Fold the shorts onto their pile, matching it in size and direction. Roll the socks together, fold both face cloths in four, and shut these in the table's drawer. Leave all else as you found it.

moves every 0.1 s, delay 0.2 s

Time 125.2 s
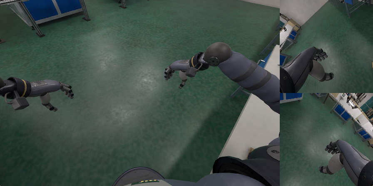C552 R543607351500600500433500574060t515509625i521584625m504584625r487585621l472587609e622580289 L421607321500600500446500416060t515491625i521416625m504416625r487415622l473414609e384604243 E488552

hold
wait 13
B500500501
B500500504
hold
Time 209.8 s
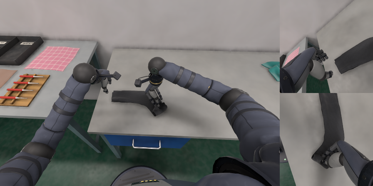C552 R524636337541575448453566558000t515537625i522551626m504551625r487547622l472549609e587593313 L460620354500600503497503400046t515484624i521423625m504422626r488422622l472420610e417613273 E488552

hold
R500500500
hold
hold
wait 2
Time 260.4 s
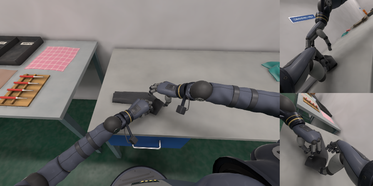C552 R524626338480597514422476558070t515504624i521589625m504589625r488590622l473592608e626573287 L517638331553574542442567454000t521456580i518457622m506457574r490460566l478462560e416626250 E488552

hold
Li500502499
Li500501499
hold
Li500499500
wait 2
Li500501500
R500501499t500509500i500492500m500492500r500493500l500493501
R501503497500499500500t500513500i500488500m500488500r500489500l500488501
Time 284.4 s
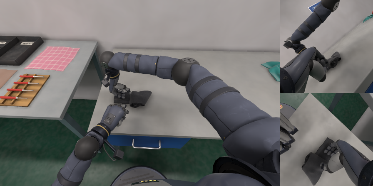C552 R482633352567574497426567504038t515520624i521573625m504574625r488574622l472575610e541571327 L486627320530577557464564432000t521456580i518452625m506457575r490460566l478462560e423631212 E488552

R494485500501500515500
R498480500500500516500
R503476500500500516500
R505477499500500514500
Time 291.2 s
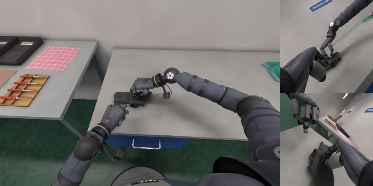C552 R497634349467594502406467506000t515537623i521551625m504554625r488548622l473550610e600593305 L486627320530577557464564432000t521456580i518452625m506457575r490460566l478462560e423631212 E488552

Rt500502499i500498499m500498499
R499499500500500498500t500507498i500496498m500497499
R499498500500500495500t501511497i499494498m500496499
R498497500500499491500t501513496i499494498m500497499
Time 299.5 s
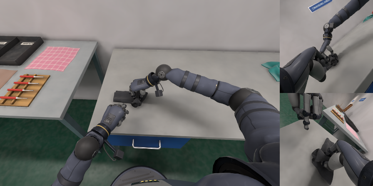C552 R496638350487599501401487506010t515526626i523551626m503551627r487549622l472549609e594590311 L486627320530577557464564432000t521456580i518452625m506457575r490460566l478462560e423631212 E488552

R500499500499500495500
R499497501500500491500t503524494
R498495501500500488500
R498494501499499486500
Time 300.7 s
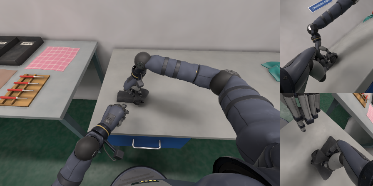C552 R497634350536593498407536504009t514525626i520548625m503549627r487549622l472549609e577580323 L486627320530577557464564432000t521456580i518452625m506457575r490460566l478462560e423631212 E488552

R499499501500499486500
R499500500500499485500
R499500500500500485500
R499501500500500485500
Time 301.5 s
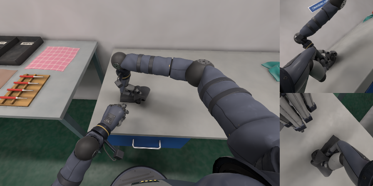C552 R497633351571570497430571501008t514525626i520547624m503549626r487548622l472549609e553573328 L486627320530577557464564432000t521456580i518452625m506457575r490460566l478462560e423631212 E488552

R500504500500499485500
R500505501500499486500
R500505501500499486500
R500505500500499487500
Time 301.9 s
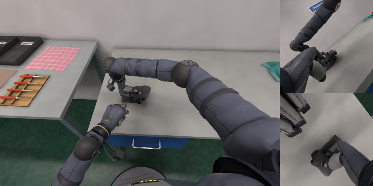C552 R498634351587550498450587500008t514525626i520547624m503549626r487548622l472549609e541573327 L486627320530577557464564432000t521456580i518452625m506457575r490460566l478462560e423631212 E488552

R500504499500500491500m501494497
R500502500500500495500
Ri500492497
hold
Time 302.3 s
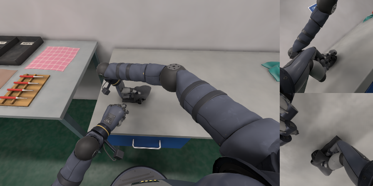C552 R498635351594535498465594500008t514525626i520547624m503548626r487548622l472549609e531574324 L486627320530577557464564432000t521456580i518452625m506457575r490460566l478462560e423631212 E488552

hold
hold
R498500500501499505500
R497501500502499510500
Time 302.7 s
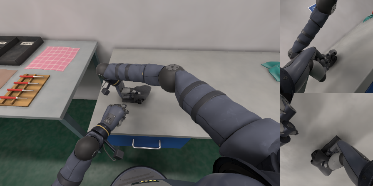C552 R498636351594534499466594500008t514525626i521548625m503548626r487548622l472549609e529575323 L486627320530577557464564432000t521456580i518452625m506457575r490460566l478462560e423631212 E488552

R499501500501500508500
hold
hold
hold
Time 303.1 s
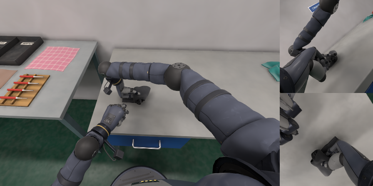C552 R497636351590544500456590501008t514525626i521548625m503548626r487548622l472549609e534574325 L486627320530577557464564432000t521456580i518452625m506457575r490460566l478462560e423631212 E488552

R499499499500500501500t502523494i500494497m501497498r500501500l500502500
R499498499499501502500t502513497i500505501m501508500r500509501l498509501
R500495500499501503500t501501498i500517502m500515500r500516501l499520501
R499493500500500504500t501497498i500521501m501518499r500516500l501521500e507493504
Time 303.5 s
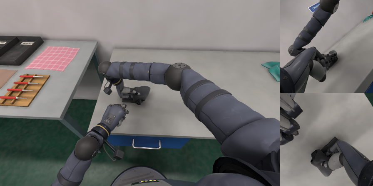C552 R497636351589545500455589501009t514525626i521548625m503549626r487549622l472550609e535574325 L486627320530577557464564432000t521456580i518452625m506457575r490460566l478462560e423631212 E488552

R496494500500500505500t501494499i500520499m501516499r501510499
R494496500500500506500i500513497r501510499l501507499
R492497500500500508500i500504499m500504500
R490498500500500509500i500499500
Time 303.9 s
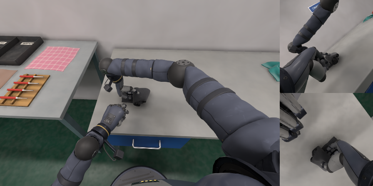C552 R495634351586551499449586500032t515523624i521571626m504570625r487566622l472572610e537572326 L486627320530577557464564432000t521456580i518452625m506457575r490460566l478462560e423631212 E488552

R490500500500500509500r500501500
R489500500500500509500
R489499500500500510500t500501500i500499500
R489497500500500511500
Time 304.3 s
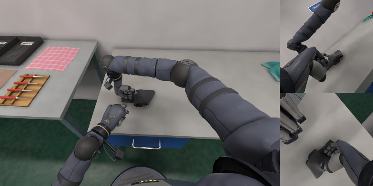C552 R491634351578562499438578500035t515522624i521572625m504572625r488572621l472574609e540572327 L486627320530577557464564432000t521456580i518452625m506457575r490460566l478462560e423631212 E488552

R490494500500500512500
R491490500500500513500
R494483500500500514500
R497477500500500515500
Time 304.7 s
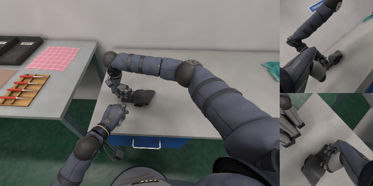C552 R486632351567575499425567500034t515522624i521571625m504572625r488572621l472574609e544573328 L486627320530577557464564432000t521456580i518452625m506457575r490460566l478462560e423631212 E488552

R502474500500501516500
R505474500500501515500
R504484500500500509500e520496500
R502495500
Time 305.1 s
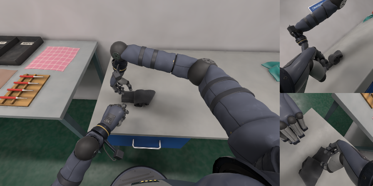C552 R484623351547588499412547501034t515523624i521571625m504572625r488572621l472574609e555572329 L486627320530577557464564432000t521456580i518452625m506457575r490460566l478462560e423631212 E488552

hold
hold
R502499500500500503500t500495500i500505500m500504500r500505500l501505500
R506496499500500508500t500487500i500513500m500513500r500513500l501513500
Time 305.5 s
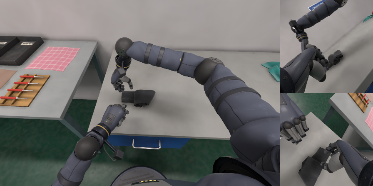C552 R485620351543590499410543501034t515523624i521571625m504572625r488572621l472574609e561572329 L486628320530577557464564432000t521456580i518452625m506457575r490460566l478462560e423631212 E488552

R510494498500501512500t500479500i500520500m500520500r500517501l501517499
R513494498500501514500t500480500i500519500m500520500r500518500l500515497
R515495497500501515500m500512500r500513500
R515495497500501516500l500505498
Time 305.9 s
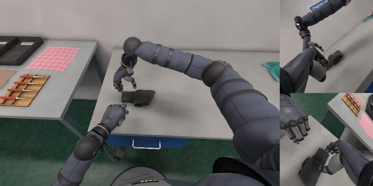C552 R487619351530595499405530502066t515507624i521588626m504588626r488587622l473590609e568574327 L486628320530577557464564432000t521456580i518452625m506457575r490460566l478462560e423631212 E488552

R516497497500500516500
R517499497500500516500i500501500
R518500497500501516500
R518500496500501516500
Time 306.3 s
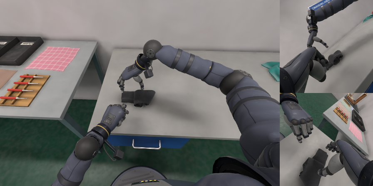C552 R493617349506600500400506502083t515497624i521596626m504596626r488597622l473596606e584579321 L486628320530577557464564432000t521456580i518452625m506457575r490460566l478462560e423631212 E488552

R519501496501501516500
R520502496501501516500
R522503495500500516500
R521504495500500515500
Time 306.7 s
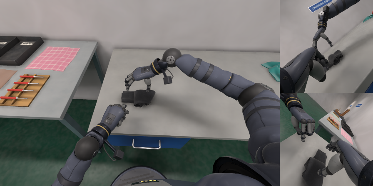C552 R500617348481598501402481504084t515497624i521597626m504596625r488597622l473597606e599584311 L486628320530577557464564432000t521456580i518452625m506457575r490460566l478462560e423631212 E488552

R517504496500501512500e520503479
R512503497500500508500
R506502499500500504500
R501501500
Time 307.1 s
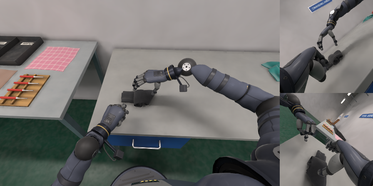C552 R508618346461592502408461504084t515497624i521597626m504596625r488597622l473597606e610587300 L486627320530577557464564432000t521456580i518452625m506457575r490460566l478462560e423631212 E488552

hold
hold
hold
Rt516509502i500508498m500504500r500501500
Rt546535495i502523491m500514499r499509498l499502499
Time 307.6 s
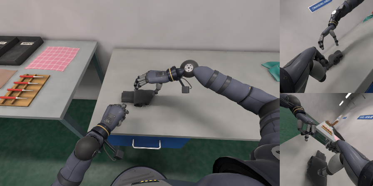C552 R509618346459591502409459504084t515497624i521597626m504596625r488597622l473597606e612587298 L486627320530577557464564432000t521456580i518452625m506457575r490460566l478462560e423631212 E488552

Rt557562478i504534483m500535494r498523494l496506497
Rt536579459i505536475m500543485r496533488l491518487
Rt497574456i504524480m501535482r496537478l489524481
Rt482546470m501516488
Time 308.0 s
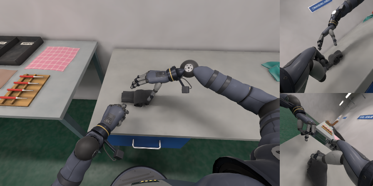C552 R509618346459591502409459504073t561529620i523619617m504614625r487608620l471598606e612587298 L486627320530577557464564432000t521456580i518452625m506457575r490460566l478462560e423631212 E488552

Rt481521488m500510490l496508491
Rt492505498m500507493r499503496l498503497
R501501500t495502500m500505495l499502497
R503505499500500501500 L499500499
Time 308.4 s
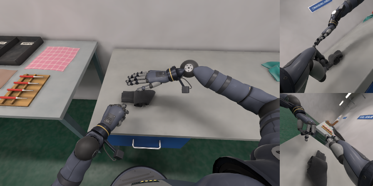C552 R509618346459591502409459504029t560601575i527643597m505648607r483644599l461621588e612587298 L486627320530577557464564432000t521456580i518452625m506457575r490460566l478462560e423631212 E488552

R507510499500500502500t499501499 L499500497
R510516499500500503500 L498499495
R512521499500500504500 L497498495
R512524498500500504500 L497499494
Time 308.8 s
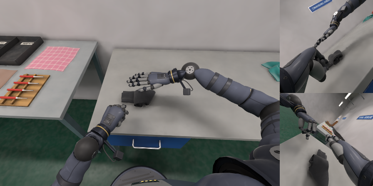C552 R511621345457590502410457504030t556603575i527643597m504653602r482645597l460623585e613588296 L486627319530577557464564432000t521456580i518452625m506457575r490460566l478462560e423630211 E488552

R512525499501500504500 L497499493
R510526499501500505500 L496499493
R508526499500500504500 L495499493
R506526499500500502500 L495499493
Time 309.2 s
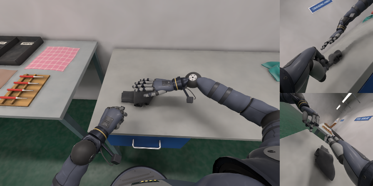C552 R515630345452588502412452504029t556604574i527643597m504653602r482645597l460623585e614593290 L485627316530577557464564432000t521456580i518452625m506457575r490460566l478462560e421629208 E488552

R505526500e495509496 L494499493
R503526500e494508498 L494499492
R501525500 L495498492
R499520499 L496499493
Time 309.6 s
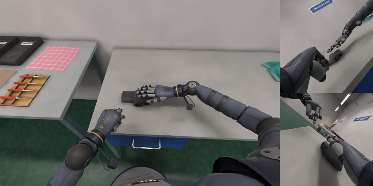C552 R518642345448586502414448504029t556604574i527643597m504653602r482645597l460623585e613599286 L482626313530577557464564432000t521456580i518452625m506457575r490460566l478462560e418628205 E488552

R499514500 L497499494
R499507500 L498499497
hold
L500500500
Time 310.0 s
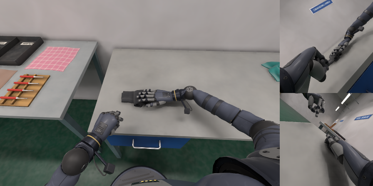C552 R518651345449586502414449503029t556604574i527643597m504653602r482645597l460623585e610603285 L480626310530577557464564432000t521456580i518452625m506457575r490460566l478462560e416626201 E488552

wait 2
R497499501
R493499501
R489500500
R486500500
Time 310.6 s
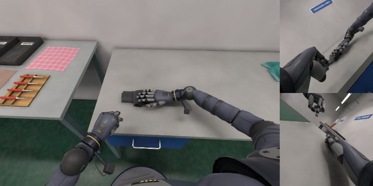C552 R518652345449586503414449504029t556604574i527643597m504653602r482645597l460623585e609603286 L480626310530577557464564432000t521456580i518452625m506457575r490460566l478462560e416626201 E488552

R485500500
R485500501
R485500501
R486500501
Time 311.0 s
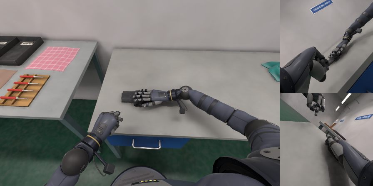C552 R513652345449586502414449504029t556604574i527643597m504653602r482645597l460623585e606605287 L480626310530577557464564432000t521456580i518452625m506457575r490460566l478462560e416626201 E488552

R486500500
R485499500e493501507
R485499501e493501508
R485500501e491502507
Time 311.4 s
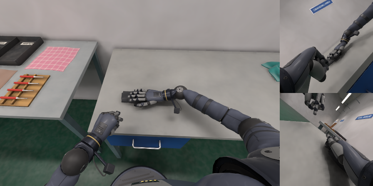C552 R506652345449586502414449504029t556604574i527643597m504653602r482645597l460623585e603606290 L480626310530577557464564432000t521456580i518452625m506457575r490460566l478462560e416626201 E488552

R485500501
R485500500
R485500500
R486499501
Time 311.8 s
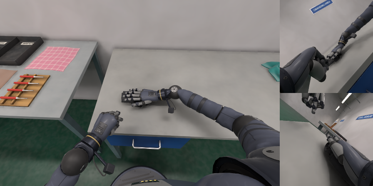C552 R500652346449586502414449504029t556604574i527643597m504653602r482645597l460623585e599607293 L480626310530577557464564432000t521456580i518452625m506457575r490460566l478462560e416626201 E488552

R489500501
R492500500
hold
L500500500
